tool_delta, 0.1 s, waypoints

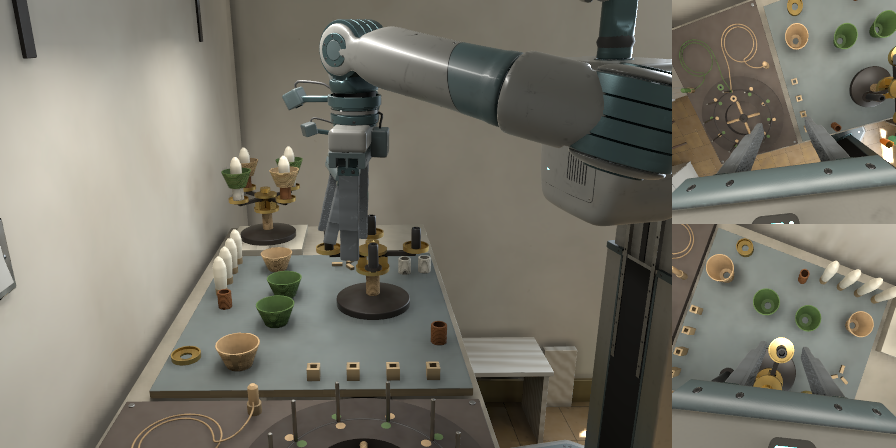R -29 387 1122, -25 97 -4, -16 0 99, 65. L 17 284 783, -2 100 1, 18 0 98, 76. Base. Camera 564, -1 31 95, 100 3 0

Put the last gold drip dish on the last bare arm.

R482579427500499500505 L599526567501507493500 B500500500
